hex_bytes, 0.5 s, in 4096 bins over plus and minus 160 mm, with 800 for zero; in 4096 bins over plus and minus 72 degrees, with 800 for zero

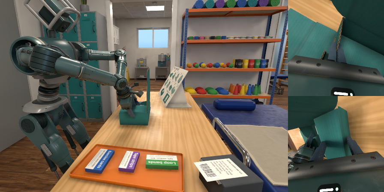R -62 298 865, 26 82 51, -7 54 -84, 63. L -21 352 1079, 66 75 11, 16 0 -99, 3. Base. Camera 386, 0 25 97, 100 1 0

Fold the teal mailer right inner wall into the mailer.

80382799C64D8287A883A800800800800800800F7B800800800
